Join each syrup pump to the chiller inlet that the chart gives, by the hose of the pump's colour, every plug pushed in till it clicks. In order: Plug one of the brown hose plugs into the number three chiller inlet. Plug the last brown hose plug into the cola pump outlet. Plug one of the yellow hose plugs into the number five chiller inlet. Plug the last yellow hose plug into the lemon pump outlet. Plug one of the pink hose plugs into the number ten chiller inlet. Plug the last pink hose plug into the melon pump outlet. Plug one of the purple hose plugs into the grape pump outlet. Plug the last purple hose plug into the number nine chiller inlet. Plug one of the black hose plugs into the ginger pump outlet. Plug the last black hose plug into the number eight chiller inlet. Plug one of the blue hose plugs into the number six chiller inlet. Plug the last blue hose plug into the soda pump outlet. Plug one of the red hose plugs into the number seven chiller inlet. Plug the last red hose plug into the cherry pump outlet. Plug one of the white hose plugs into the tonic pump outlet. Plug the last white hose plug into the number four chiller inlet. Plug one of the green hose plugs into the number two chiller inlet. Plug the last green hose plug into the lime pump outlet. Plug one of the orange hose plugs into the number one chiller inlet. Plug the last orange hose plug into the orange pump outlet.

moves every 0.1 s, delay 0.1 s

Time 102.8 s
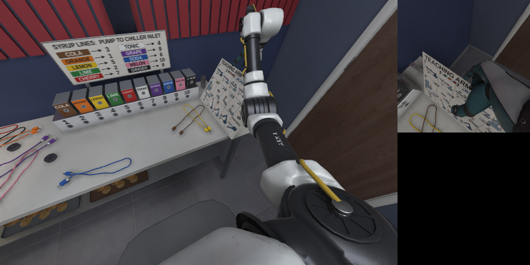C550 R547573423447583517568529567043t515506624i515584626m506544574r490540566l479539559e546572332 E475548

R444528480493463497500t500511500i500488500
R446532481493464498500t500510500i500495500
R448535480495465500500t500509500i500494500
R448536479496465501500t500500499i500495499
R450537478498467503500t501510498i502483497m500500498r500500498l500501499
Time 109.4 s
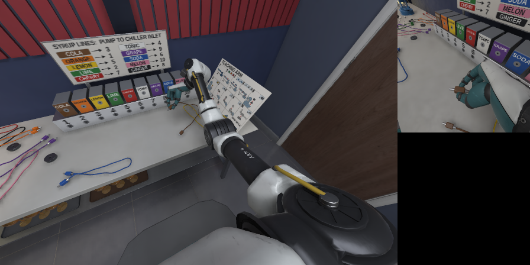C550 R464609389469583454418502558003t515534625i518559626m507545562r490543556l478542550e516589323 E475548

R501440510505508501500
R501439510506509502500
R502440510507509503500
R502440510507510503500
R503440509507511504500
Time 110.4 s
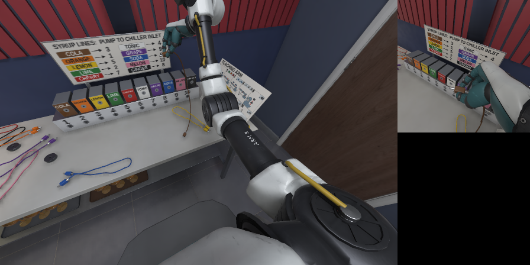C550 R465553402450585485442480579003t516534624i517559626m507545562r490543556l478542550e514567330 E475548

R507441505509513510500
R508440504509513511500t503517494
R509441503509513512500t504519493i502483493
R510442502509513512500t503517494i502484494
R511442501509513513500i501484494
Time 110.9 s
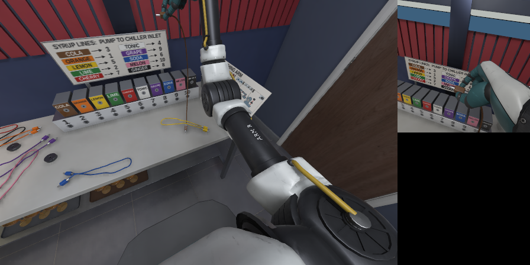C550 R469523406436576509465460585003t517534625i517559625m507545562r490543556l478542550e513558331 E475548

R513443500509513514500t501518493i502483493
R517443499510513514500t500517494i502485494
R520444497511513514500t499516494
R524446495511513514500t499519493i503481492
R528450493510513514500t499523491i504477490
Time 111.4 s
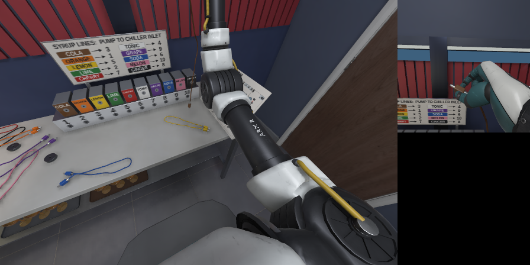C550 R477492409425554539499440580002t519535624i516559625m507545562r490543556l478542550e513551331 E475548

R535455491510515513500t500521492i504479491
R541461489509516511500t499517494i503482493
R547472486507516508500
R551482484505517506500t500521492i501478491
R554492483503518504500t501524490i502475489
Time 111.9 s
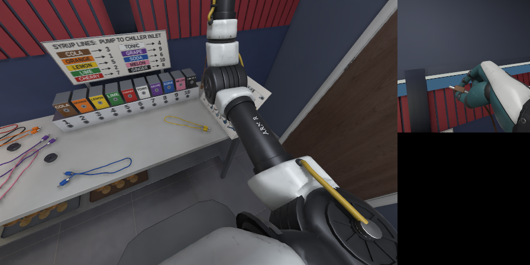C550 R496470406430531564531432566002t518535624i518559626m507545562r490543556l478542550e515548332 E475548

R554497483501518503500t502527488i504472487
R554501482500518502500t503531486i506470485
R552503482500517502500t503533484i507467482
R546504482500515502500
R538503484500513502500
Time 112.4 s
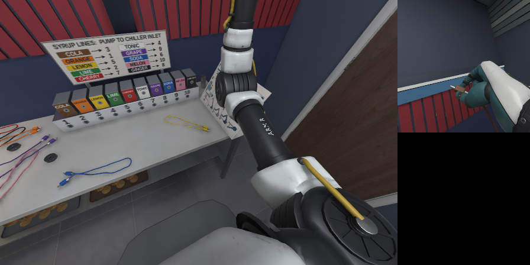C550 R524469398451525584553432551002t518535624i516559625m507545562r490543556l478542550e524553334 E475548

R523501489500508501500
hold
R499499498499501500500t501526489i505473487
Rt500518493i504481492r500501499l500501500
Rt500515495i503484494
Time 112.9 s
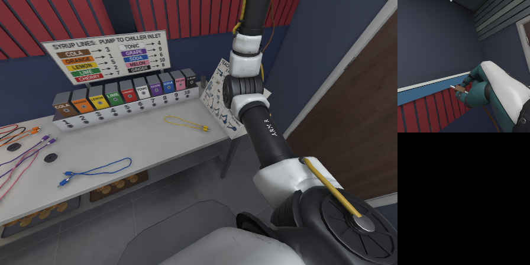C550 R535471395461524589560434544002t518536624i516559625m507545562r490543556l478542550e528555334 E475548

hold
hold
hold
hold
hold
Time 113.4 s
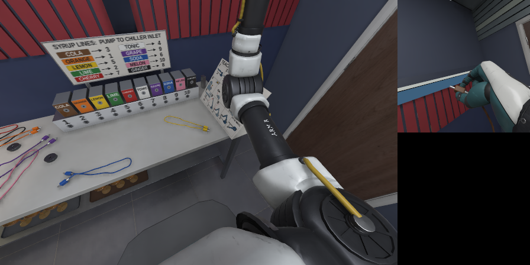C550 R535471395461524589561434544003t517534624i517559625m507545562r490544555l478543550e528555334 E475548

hold
hold
B502505507
B507515521
R496497498 B513527539
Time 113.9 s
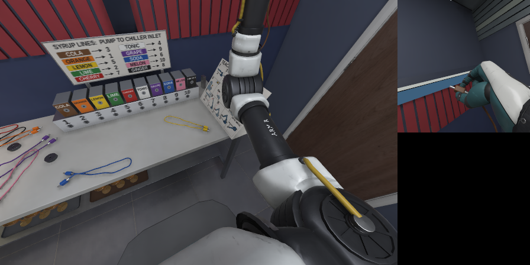C550 R535471394461524589561434544003t517534625i517559625m507545562r490544555l478543550e527555334 E475548

B518538554
B520546565
B521549569
B521548568
B519543562
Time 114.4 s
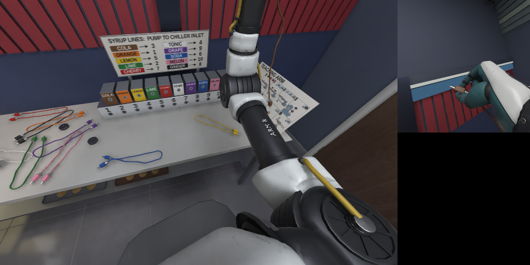C550 R533471394461525589560434545003t517534624i517559625m507545562r490544555l478543550e527554333 E475548

B515534550
B510523534
B505511516
B506507513
B514512524
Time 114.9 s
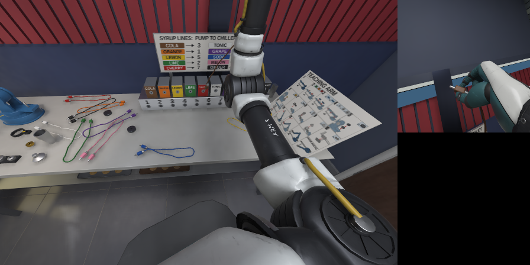C550 R536470394462524589560434544003t517534625i517559625m507545562r490544555l478543550e531554334 E475548

B523522541
B531531556
Rt501520493i503480492r500499500l500499501 B536537565
Rt500516495i502484494 B538539569
B536538567
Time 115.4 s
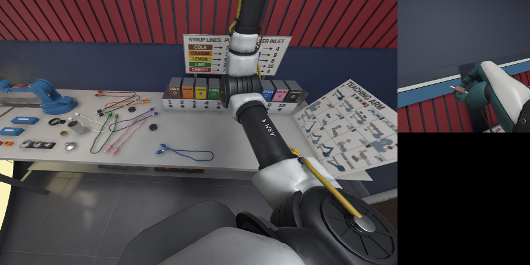C550 R533471395461524589560434545003t517534625i517559625m507545562r490544555l478543550e518554336 E475548

B531532558
Rl501500500 B523524545
B514515528
hold
hold
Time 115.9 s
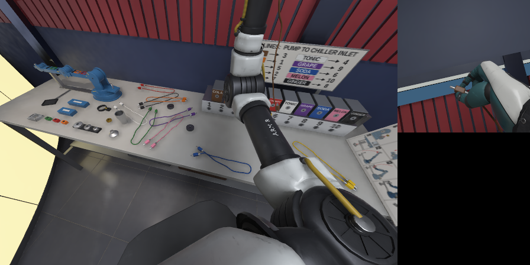C550 R536470394462524589560434544003t517534625i516559625m507545562r490543556l478542551e531554333 E475548

hold
hold
hold
hold
hold
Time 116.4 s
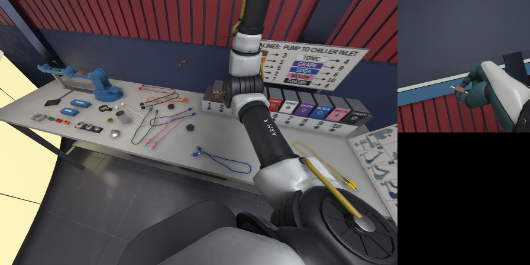C550 R535471395461524589561434544003t517534625i516559625m507545562r490543556l478542551e527554334 E475548

hold
R502498496501500500500
R501498497
R499498498500500500500
hold
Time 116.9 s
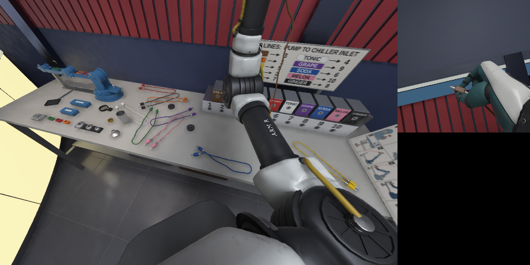C550 R535471394461524589560434544003t517534625i516559625m507545562r490543556l478542551e528555334 E475548

hold
hold
hold
hold
hold
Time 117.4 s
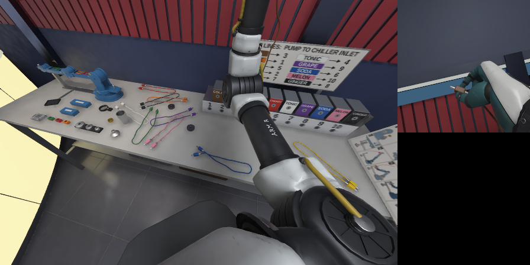C550 R535471394461524589561434544003t517534625i516559625m507545562r490543556l478542551e528554334 E475548

R511502495499504500500
R524506490498509501500
R539511484497514501500
R548514481497517502500t501518493i503482493
R552515478496519502500t501522492i504479491
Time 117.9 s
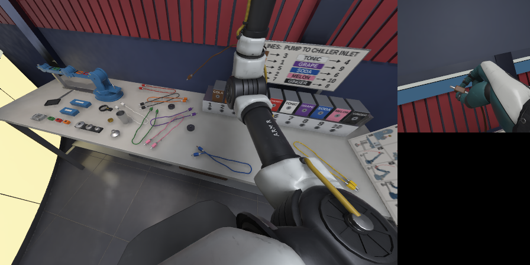C550 R544473392471526592566436539003t517534625i516559625m507545562r490543556l478542551e532556335 E475548

R553516476496520502500t501525490i504476489
R551516475495520502500t502528488i502472486
R550518476495521502500t505530486i499469484
R549518476495522502500t508533484i503467482
R549519475494523502500t509534484
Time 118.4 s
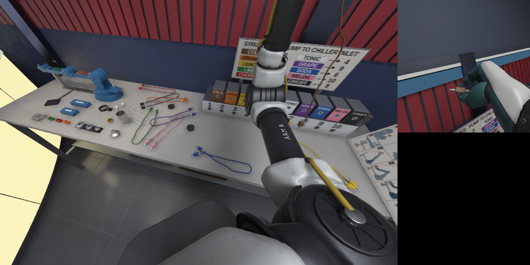C550 R572483381501532595578441519002t513535624i518558625m507545562r490543556l478542551e548562333 E475548

R548519475494524502500
R547520474493525501500
R545522474492526501500
R544525474491528501500
R539530475490530500500
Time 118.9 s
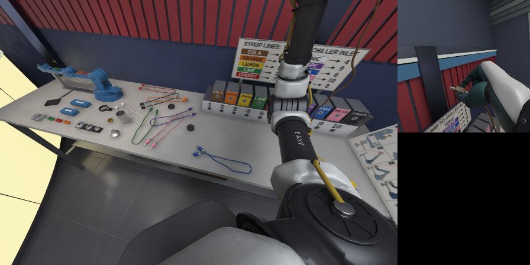C550 R597494368538542582582443491002t516535625i516558625m507545562r490543556l478542551e566567328 E475548

R531535479490530499500
R507541491494522497500
R482545504499512496500
R464545514502502498500
R459543517504495501500
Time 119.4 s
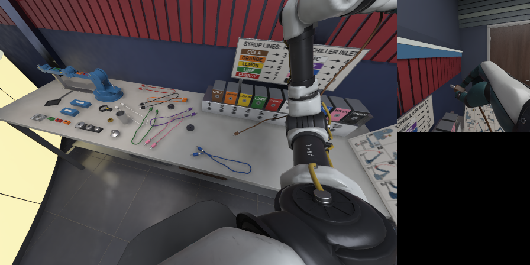C550 R608514361568548556571439466002t519535625i516558625m507545562r490543556l478542551e579578318 E475548

R459542517504491504500
R462543516504490506500
R465545515502491508500
R467547514501491509500t502534483
R469549514500491511500t500527488i505474487r499501500
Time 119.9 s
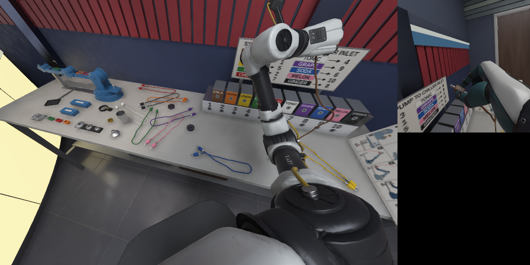C550 R590535369559547565577444470002t519535625i516558625m507545562r490543556l478542551e567596315 E475548

R471550514498492511500t499521492i503479491l500500499
R474551514497494512500t499515494i503484494
R476551513496495512500
R478553513495496513500
R479553512495497513500t500519494i503483493l500500501
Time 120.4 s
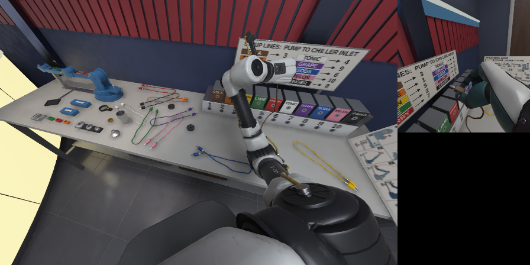C550 R574564378539559571591462482003t518534624i516558625m507545562r489544556l478542550e556610309 E475548

R479554512494497513500t500517495i502484494
R480554511494498513500t500520493i502481492
R481554511494499513500t501518494i502482493l501500500
R482556511494500513500t501517494i503484494
R483555511494501514500t502519493i503483493
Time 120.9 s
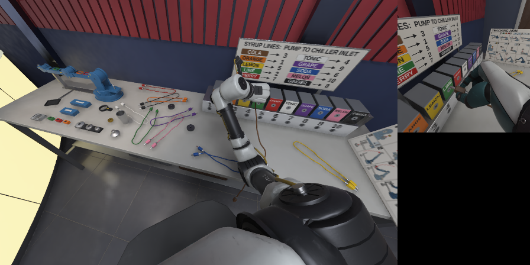C550 R564593384521572565598481489003t516534625i516558625m507545562r489544556l478542551e548618302 E475548

R484556510493502514500t502522492i503479491
R485555511494503514500t502525490i504476489
R486556513495504515500t503528488i505473487
R490555518497506516500t503531486i506470485
R493551521499508517500t504534483i507467482
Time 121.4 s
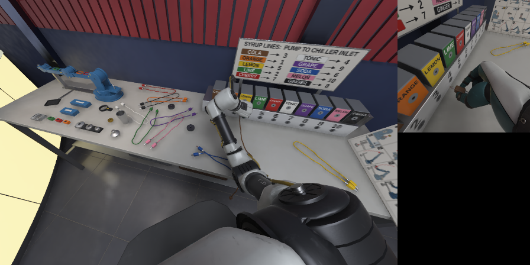C550 R556619390507581558599502486002t516535624i516558625m507545562r489544556l478542551e543621299 E475548

R497540519501508515500t504534484i506467482
R500525513502506511500
R501510506502503506500
R500502501
R499498499500500500500t503527488i505473487
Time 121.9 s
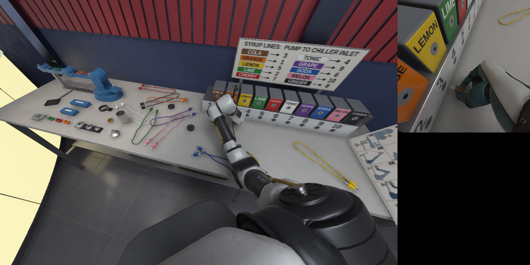C550 R554641398494582557593525475002t517535624i516558625m507545562r489544556l478542551e543619301 E475548

Rt502519493i503481492r500500499
Rt501515495i502484494
R500498499i503484494
hold
hold
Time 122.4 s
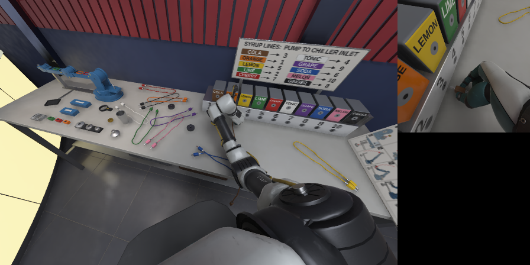C550 R553641399493581558593526474003t516534625i516559625m507545562r489544555l478542550e542619301 E475548

R500497502497499501500
R501497506495498502500
R502497508
R501498506
R501497505
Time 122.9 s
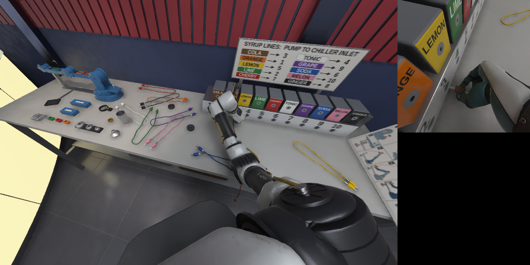C550 R554641401491584554593526475003t516534625i516559625m507545562r489544555l478542550e542617304 E475548

R501497504500500500500
R501498504
R500498504t503518494i502482493
R500498504t505521492i504478491r500500501
R500497505t506525490i505475489
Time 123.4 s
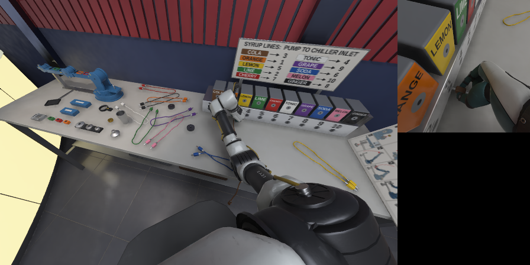C550 R555641403491584553593526475003t514535624i516559625m507545562r489544555l478542550e542615307 E475548

Rt507528488i506472487
Rt508530486i507469484
Rt509533484i507467482r500500499
hold
hold
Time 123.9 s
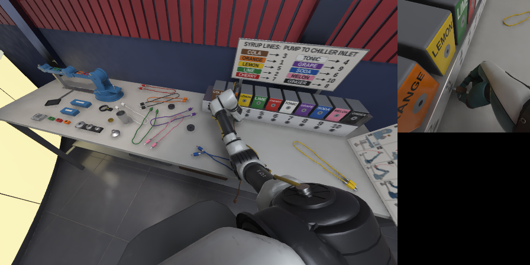C550 R555641404491584553593526475001t513536624i516559625m507545562r490544556l478542551e542615308 E475548

hold
R498498497
R497497491
R496498487
R496497487t505530486i506470484
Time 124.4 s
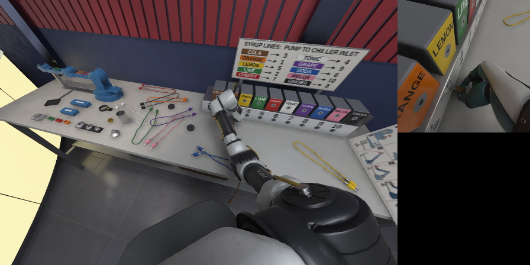C550 R555641403491584553593526475002t516536624i516559625m507545562r490543556l478542551e542615306 E475548

R497498491t503522491i504477490
Rt502515495i503484494
hold
hold
hold
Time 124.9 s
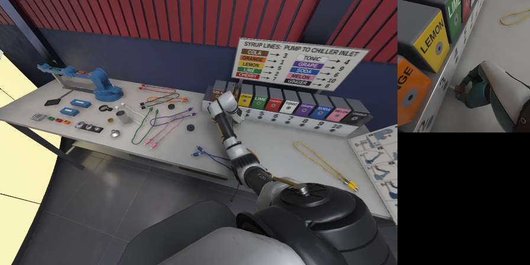C550 R554641400491584554593526475003t518535625i517559626m507545562r490543556l478542551e542617304 E475548

hold
hold
R499498499
hold
hold
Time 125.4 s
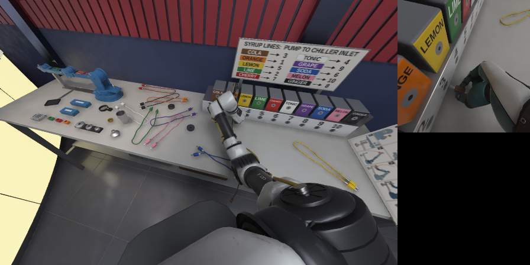C550 R554641400491584553593526475003t518534625i517559625m507545562r490543556l478542551e542617304 E475548

R499498499
hold
hold
R500498500499497500500
R501498501499495500500
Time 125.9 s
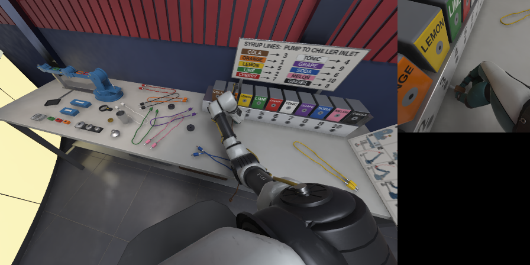C550 R553641400491584553593526475003t518534625i517559625m507545562r490543556l478542551e542617304 E475548

R502498503499496500500
R502499505500498500500
R501498506
R501497505
R501497503
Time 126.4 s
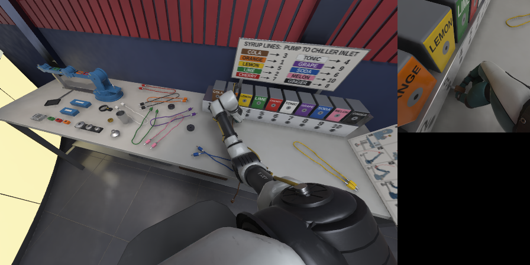C550 R554641402488585552594526479003t518534625i517559625m507545562r490543556l478542551e543616305 E475548

R501498503
R501498504t503520493i503480492
R501498505t504523491i504477490
Rt505526489i504474488
Rt507529487i506471486
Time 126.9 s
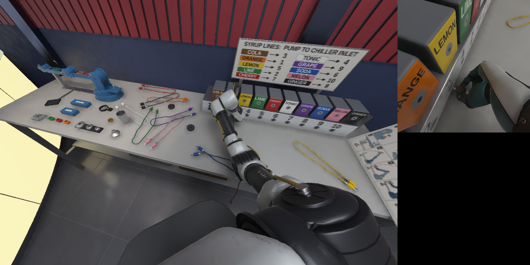C550 R555641404488585551594526479002t514535624i516559625m507545562r490543556l478542551e543615307 E475548

Rt509532485i507468483
Rt509533484i507467482
hold
hold
R498497499
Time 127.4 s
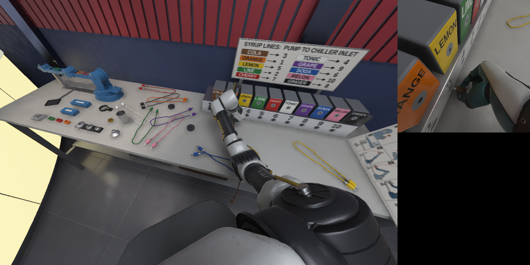C550 R555641404488585551594526479002t514536624i516559625m507545562r490543556l478542551e543615307 E475548

R497497494
R496497490
R497498487t505530486i506470485
Rt502522491i504477490
R499498495t500515495i503484494
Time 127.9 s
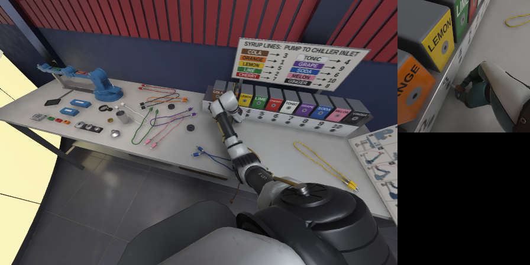C550 R554641400488585552594526479002t519535624i516559625m507545562r490543556l478542551e544617304 E475548

hold
Rt500515495i501483493
R499498499
hold
hold
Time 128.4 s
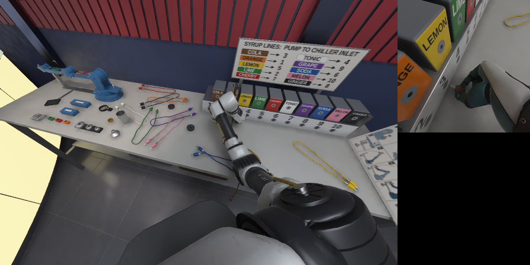C550 R554641400488585552594526479003t519534625i516559625m507545562r490543556l478542551e544618303 E475548

hold
R501498500500495500500
R502498502499491501500
R503498504499492501500
R502497505
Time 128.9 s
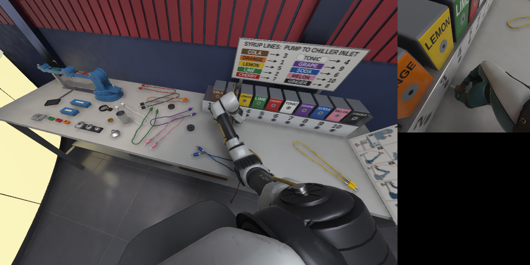C550 R554641400486585551595526483003t519534625i516558625m507545562r490543556l478542551e546618303 E475548

R501498505
R500497505t500516495i503484494
R501498504
R501498503
R501498503
